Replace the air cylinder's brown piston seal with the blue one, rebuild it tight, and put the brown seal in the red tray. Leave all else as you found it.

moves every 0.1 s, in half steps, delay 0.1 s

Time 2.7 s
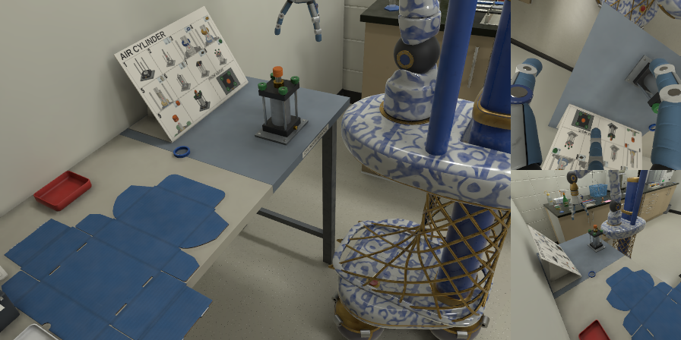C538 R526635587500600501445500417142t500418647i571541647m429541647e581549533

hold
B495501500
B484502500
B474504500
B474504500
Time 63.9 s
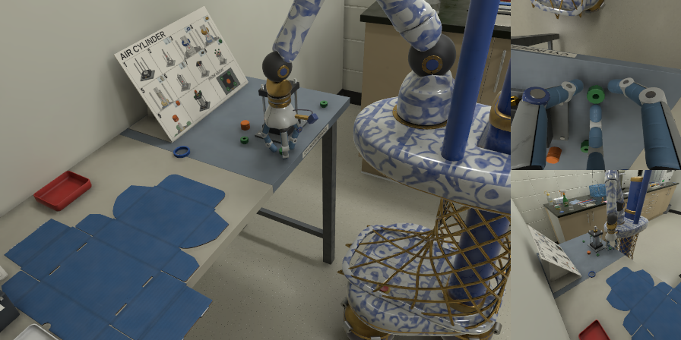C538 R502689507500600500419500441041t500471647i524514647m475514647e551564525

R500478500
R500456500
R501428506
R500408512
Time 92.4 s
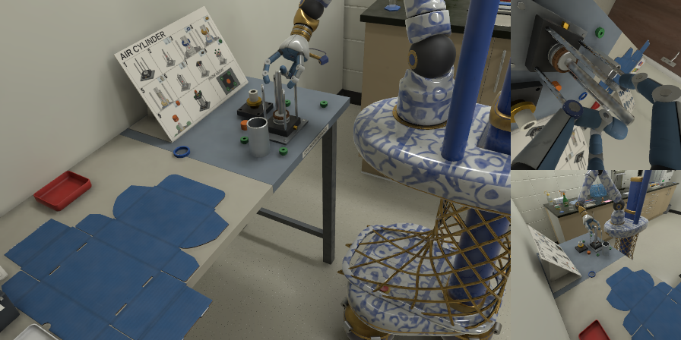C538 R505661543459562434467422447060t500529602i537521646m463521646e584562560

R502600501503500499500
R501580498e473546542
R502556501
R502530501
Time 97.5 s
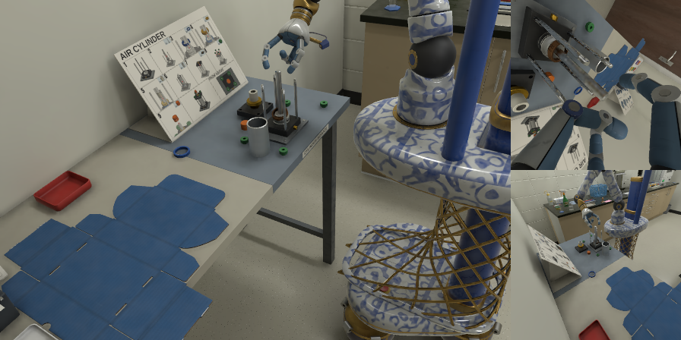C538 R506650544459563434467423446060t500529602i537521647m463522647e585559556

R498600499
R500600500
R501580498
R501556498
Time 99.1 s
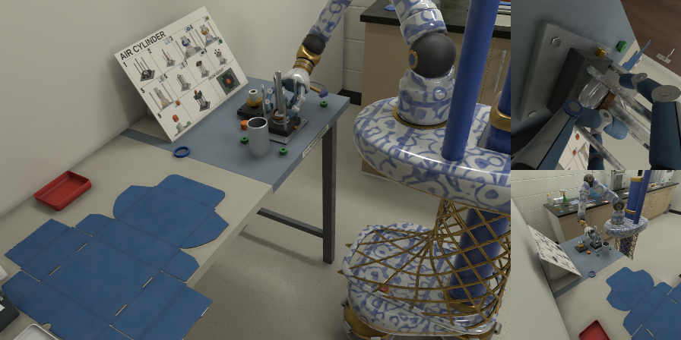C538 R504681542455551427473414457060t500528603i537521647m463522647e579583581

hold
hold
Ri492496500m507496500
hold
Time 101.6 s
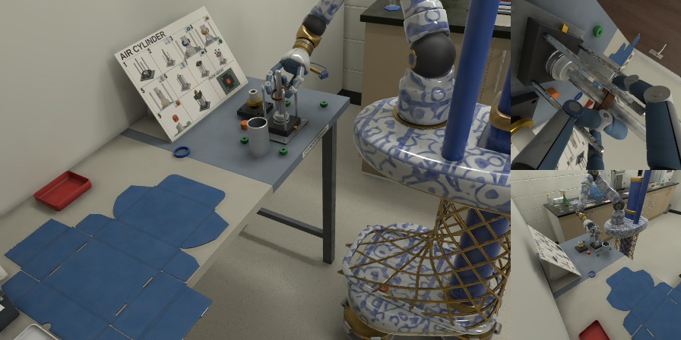C538 R504662542454550427473414457048t500529602i530516647m470515647e585570571

R503408502
R511422512503498499500
R522444526508498495500
R535484541513500491500
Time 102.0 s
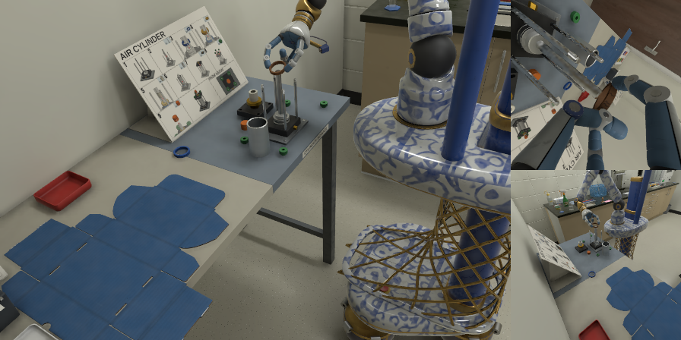C538 R506641543455553428472415455048t500528603i530515647m470515647e590558555

R547524553515500491500
R548558554515498491500
R541580547514498490500
R535596539513500491500
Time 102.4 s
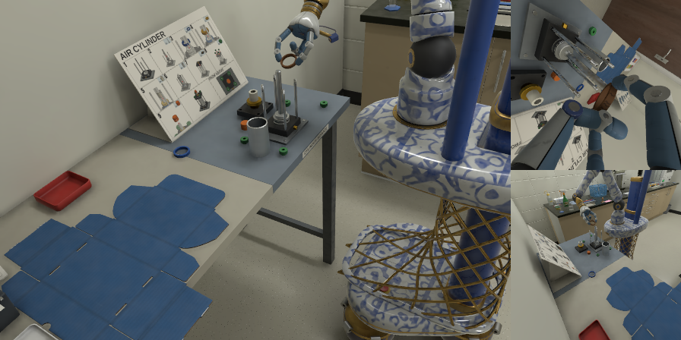C538 R516649554459563434467422446048t500529602i530515647m470515647e592560558

R527602532511500493500
R525602528511500493500
R523600527511500493500
R523594524510500492500
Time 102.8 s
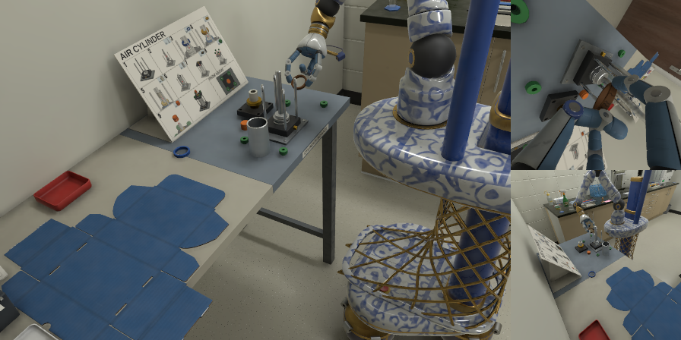C538 R522671561462570439464428441048t500528602i530515647m470515647e590568570

R522586521509500494500
R515568517508500495500e485530528
R510548511507500497500
R505532503
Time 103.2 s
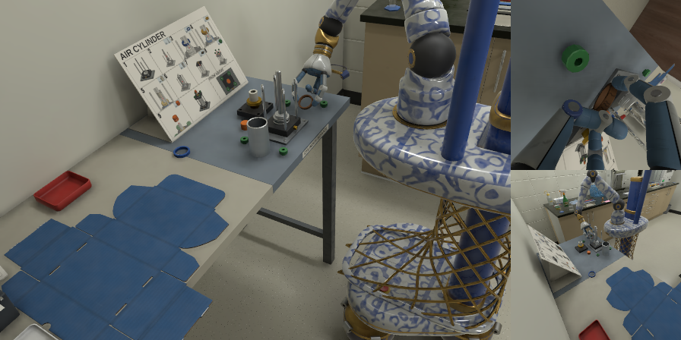C538 R526688566465574442461432437048t500528603i530515647m470515647e587576578

R502522501
R500512500
hold
hold
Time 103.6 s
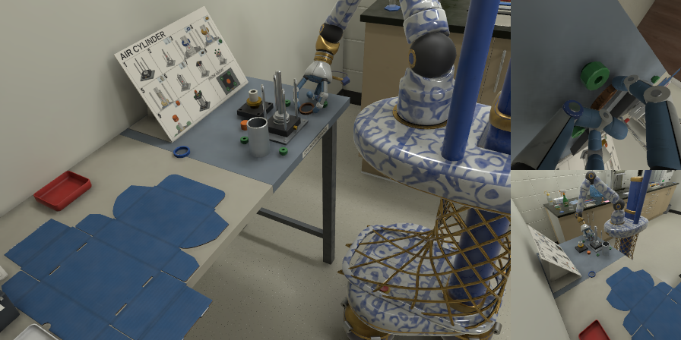C538 R526692566465574443461433437048t500529602i530515647m470515647e587578579

hold
Ri507504500m493504500
hold
Ri507504500m493504500
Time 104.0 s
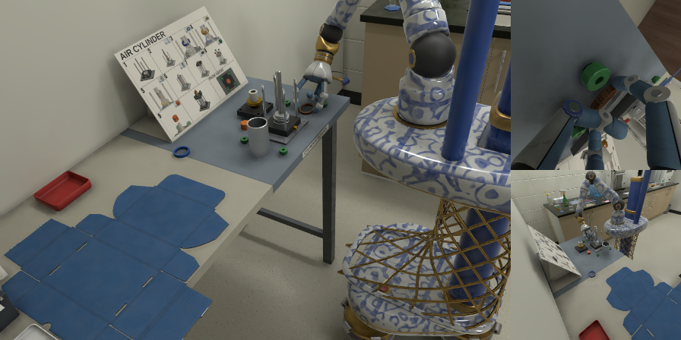C538 R526692566465574443461433437051t500528603i532517647m468517647e587578579

Ri507504500m493505500
Ri503503500m497503500
Ri501502500m499502500
Rm501500499
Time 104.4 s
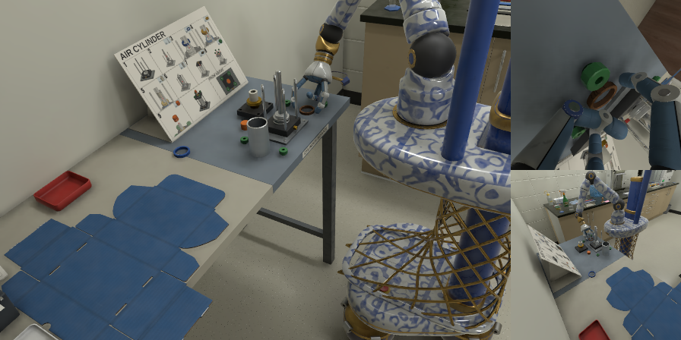C538 R526692566465575443461433436062t500529602i539521647m461521647e587578579

Ri499500499
hold
hold
R498478499t500500499
R492454497
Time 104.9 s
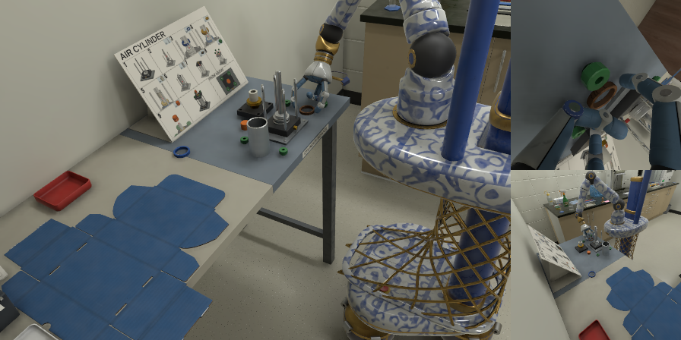C538 R526690566465574443461433437060t500528602i537521646m462521646e587577578

R480430490t500500501
R467414484t500500501
R460406482
R455404481
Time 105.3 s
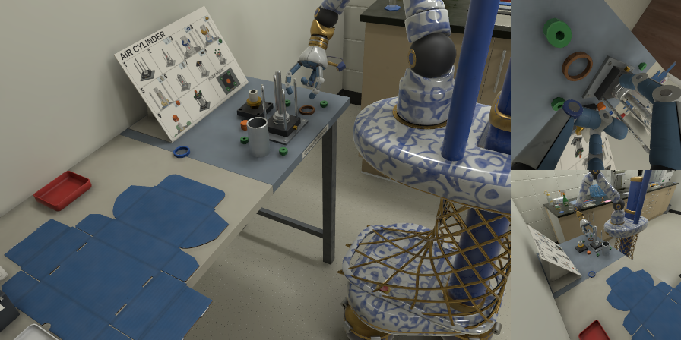C538 R520673563465575444461434436060t500528603i537521646m462521646e587566567

R453404480t500500499
R453402477
R448406477
R442414475
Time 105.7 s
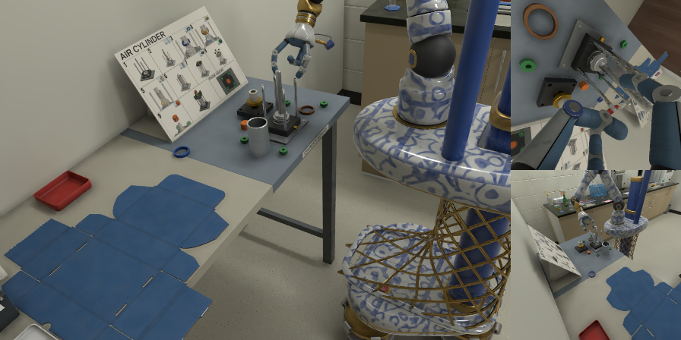C538 R511655559465575444460434436060t500529602i537521646m462521646e586560558

R431426471
R423444465
R416480461
R412514459
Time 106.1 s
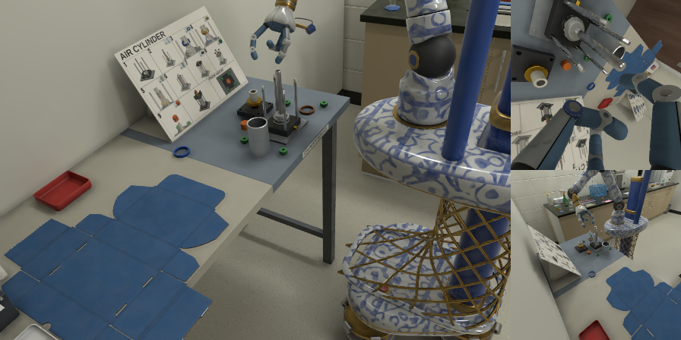C538 R494641551466575443461434436060t500528602i537521646m462521646e580559553

R411538460499502502500t500500499
R413550462
R416554461t500500501
R414556460
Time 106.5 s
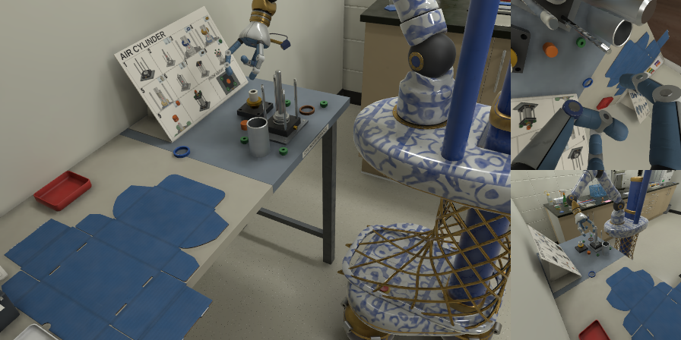C538 R475651542466575443461433437060t500529601i537521646m462521646e566568559

R414554460502502501500
R416556461
R419560463t500500499
R421566464
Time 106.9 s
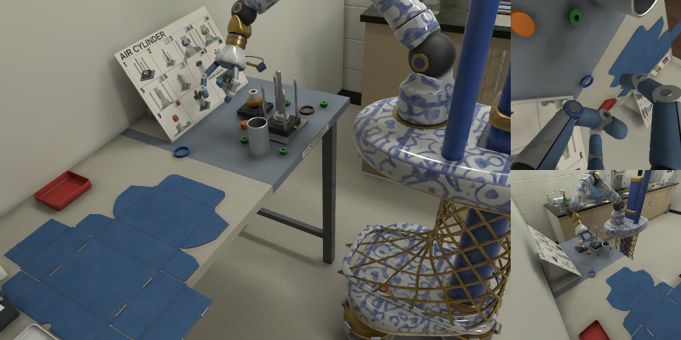C538 R457662534466575443460434437061t500529602i537521646m462521646e550580559

R424570466
R426574467t500500501
R429576467
R434572470
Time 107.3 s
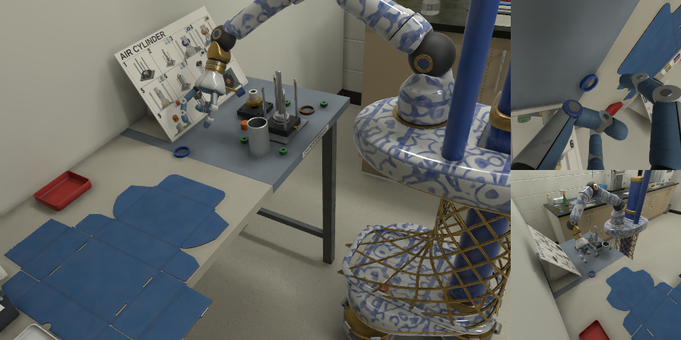C538 R442676527466575443460433437061t500529602i537521646m462521646e538591557

R447558476
R461542483t500500499
R481522493
hold
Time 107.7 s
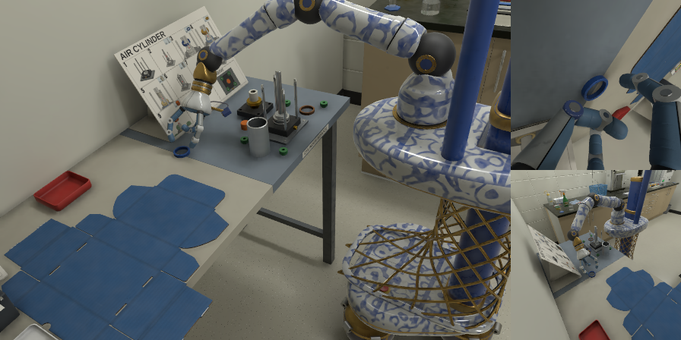C538 R432687522465575443460433437061t500529602i537521646m462521646e527607552

hold
R500500500
R500502500
R499510502
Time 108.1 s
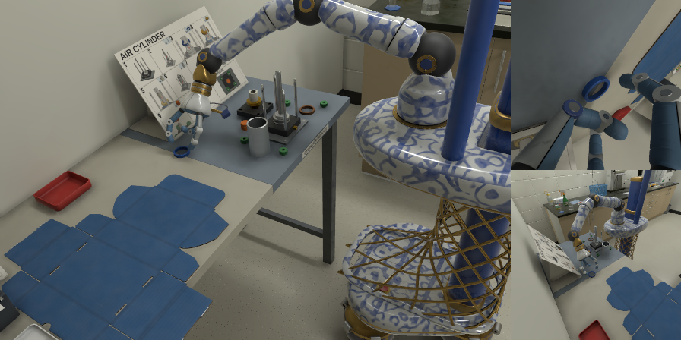C538 R432687522465575443460433437060t500528602i537521646m462521646e527607552

R498520503
R496524502t500500499
R496522502t500499500
R498514503t500500501
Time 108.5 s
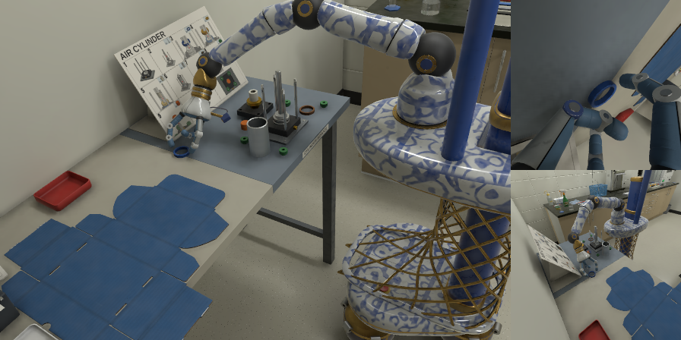C538 R431691523465575443460433437060t500528601i537521646m462521646e526611552

hold
hold
hold
R500498500t500500499
R501496498
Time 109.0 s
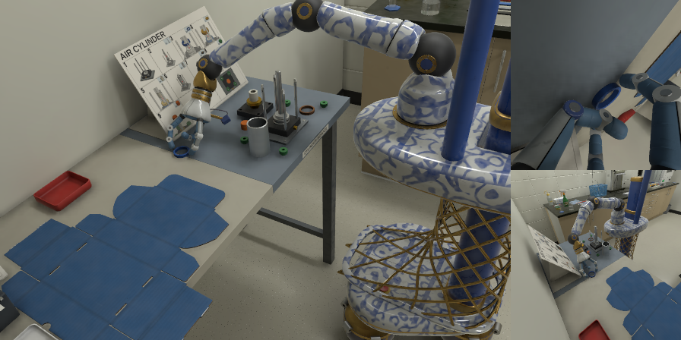C538 R431692523465575443460433437061t500529602i537521646m462521646e526611552

hold
Rt500500501
hold
hold
Ri497499500m503499500
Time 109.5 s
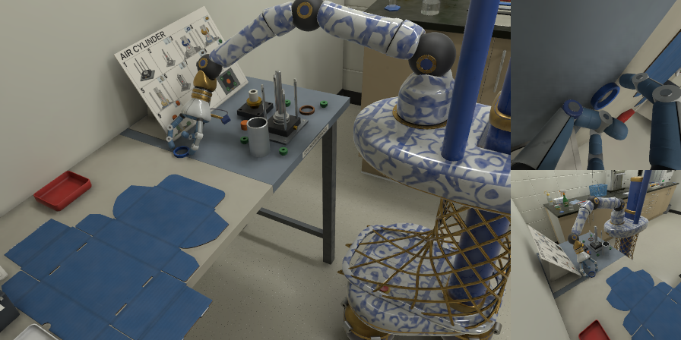C538 R431692523465575443460433437061t500529603i537521646m462521646e526611552

Rt500500499i498499501m502500501
Rm502499501
Ri498499501m502499501
Rt500500501i498499501m502499501
Ri498499501m502499501
Ri497498500m503499500
Ri497498500m503498500
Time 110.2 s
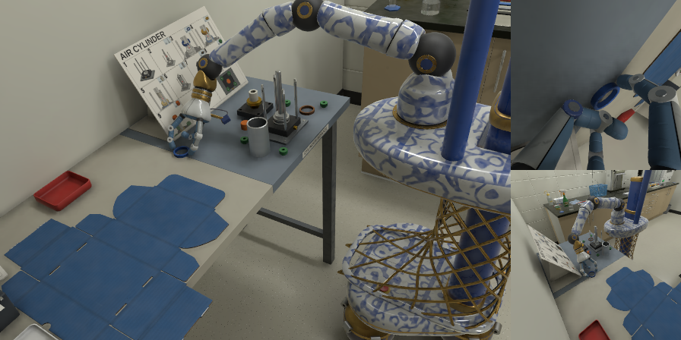C538 R431692523465575443460433437056t500529603i534520648m466520648e526611552

Rt500500499i496498500m504498500
Ri497498500m503498500
Ri497498500m503498500
Ri496498500m503498500
Rm504498500
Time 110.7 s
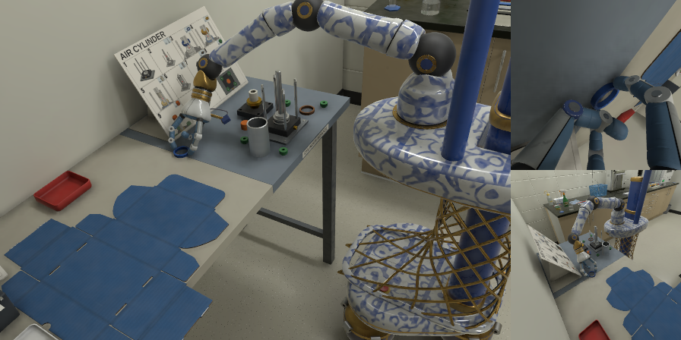C538 R431692523465575443460433437049t500529602i530517648m470517648e526611552

R502502501i496498499
R502504501
R500504500
Rt500500499
R500498500i498499500m502497499
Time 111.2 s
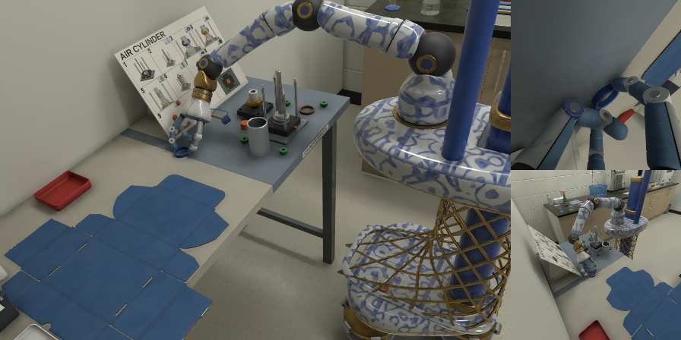C538 R431692523464574443461433437048t500529602i528517648m471518648e526611552

R500494500t500500501
R500490500
R500484500i499500500m502500500
R500478500
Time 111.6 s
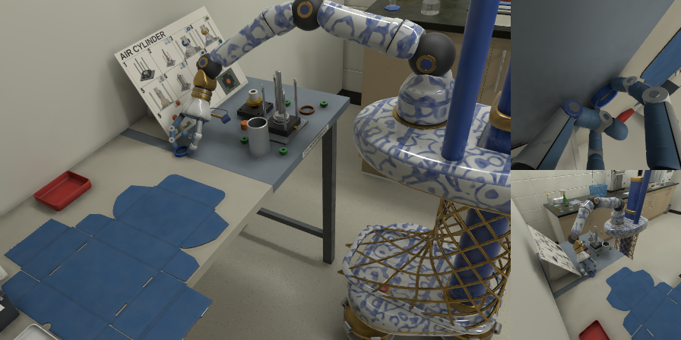C538 R431691523465575444460433437046t500529602i528516648m471515648e527610552

R500476500t500500499
R500484500
hold
hold
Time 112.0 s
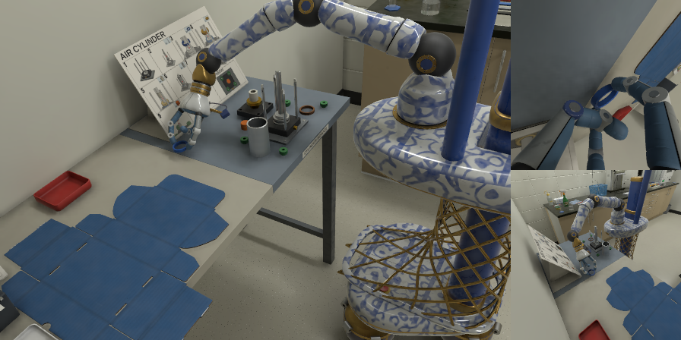C538 R431687523465575444460433437046t500529602i528516648m471516648e527608552

hold
R508484503
R518468505
R532450509
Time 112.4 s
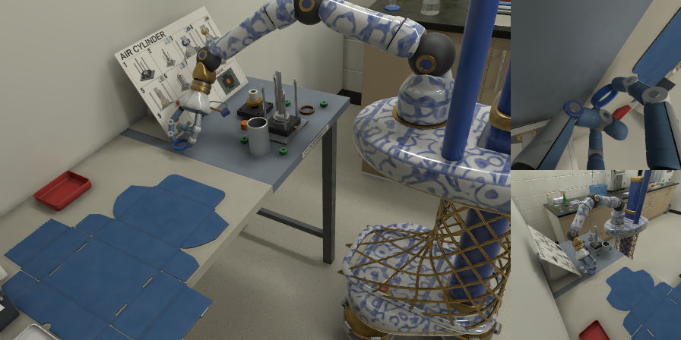C538 R433684524464575444460433437046t500529602i528516648m471516648e529604553

R546438513497500501500
R558428518e552422514
R564420519497498501500
R566420518497498501500
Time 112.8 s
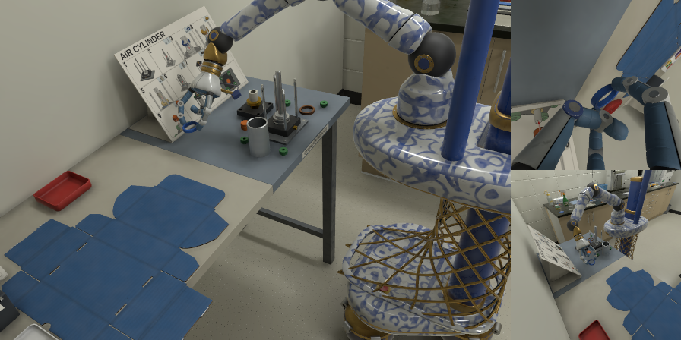C538 R444669527463574443461432438046t500529602i528516648m471516648e540588556

R568422519
R573426520497498501500
R576432522496498500500
R582438524496498500500
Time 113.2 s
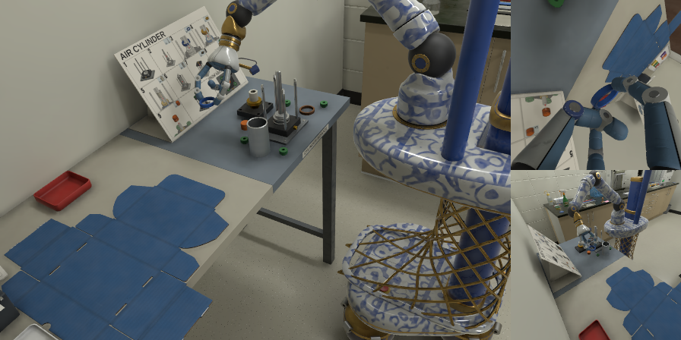C538 R458655530463572442462431438046t500529602i528516648m471516648e552576557

R585446526496498500500
R592452527496498500500
R593458526496498502500
R594460527496498502500
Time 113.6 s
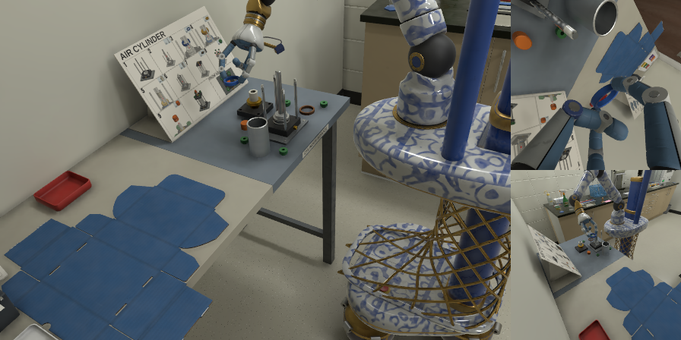C538 R479643537462571441463429440046t500529602i528516648m471516648e573562555

R594462527496498500500
R593470526496498500500
R588480525
R572506522497498501500
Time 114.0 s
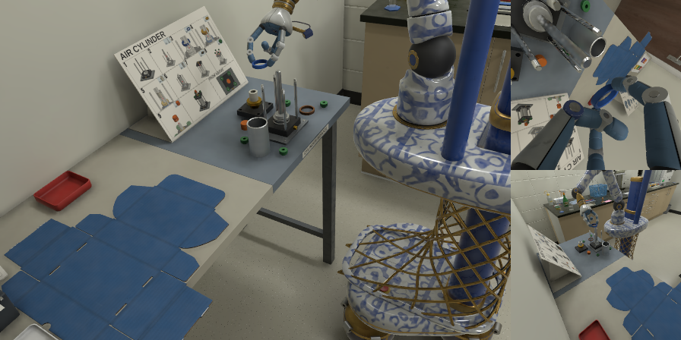C538 R499637542461569439463428441046t500529602i528516648m471516648e586555546

R554532515
R530552509
R510560504498498499500
R500562500
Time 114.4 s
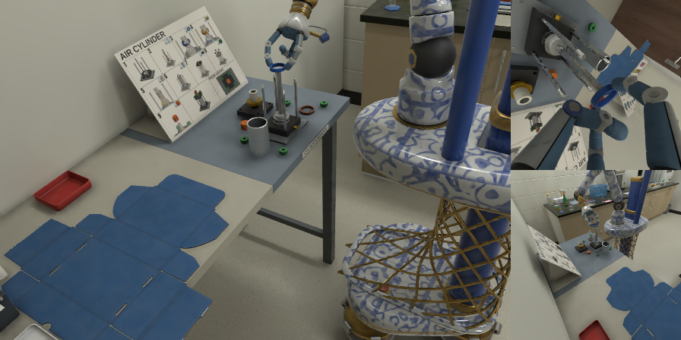C538 R506646544461568438464427442046t500529602i528516648m471516648e587556551

R500560500
R500550500
R500540500
R500522500
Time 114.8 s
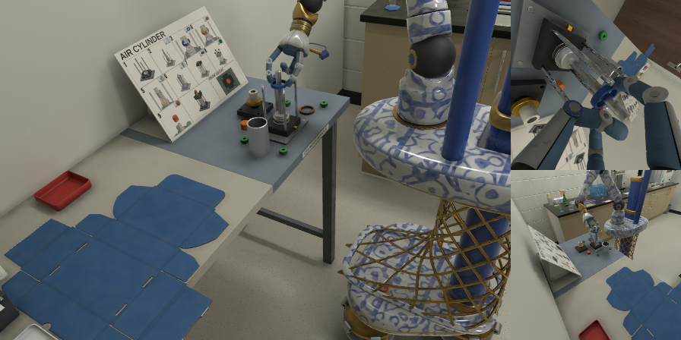C538 R506657544462568437464426442047t500529602i529516648m471516648e585560557

hold
R500500500
R500500500
R500502500
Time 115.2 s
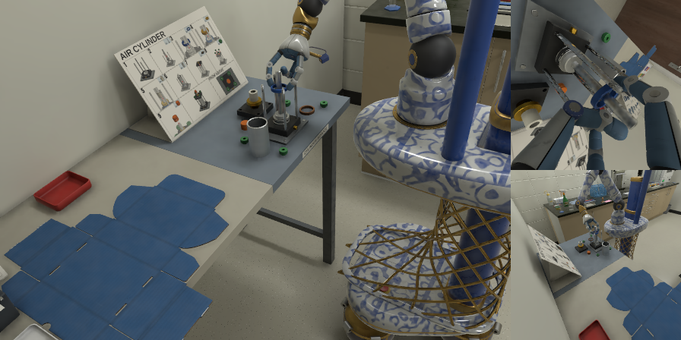C538 R506659544462568438464427442048t500529602i530516648m470516648e585561559

R500510500501500498500
R500520500504500498500
R499528502
R500536500
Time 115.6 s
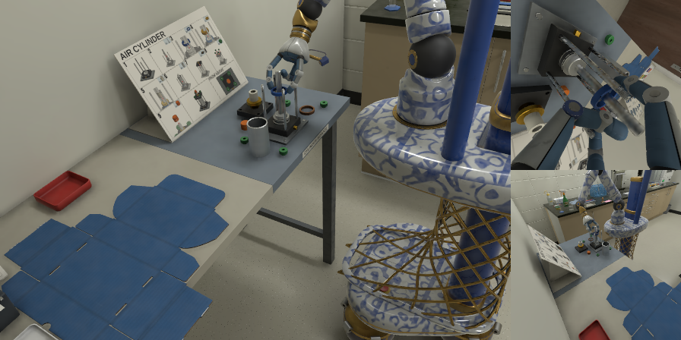C538 R506663544462569439464428441048t500529602i530516648m470516648e583563561

R500548500
R500554500
R500552500
R500542500
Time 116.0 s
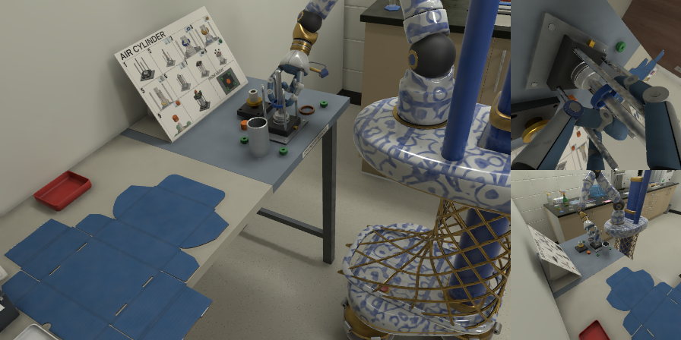C538 R506674544462569438464428441048t500529602i530516648m470516648e580569568

R500524500
Rt500500501
R501500498
hold
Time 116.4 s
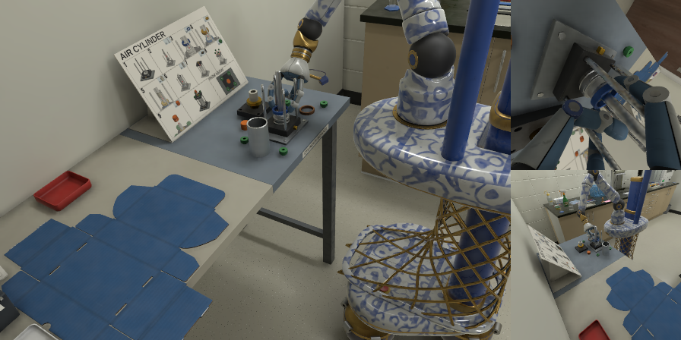C538 R506677544462569439464428441048t500529602i530516648m470516648e580571570

R500500500
R500504500
R502508501
R502512501
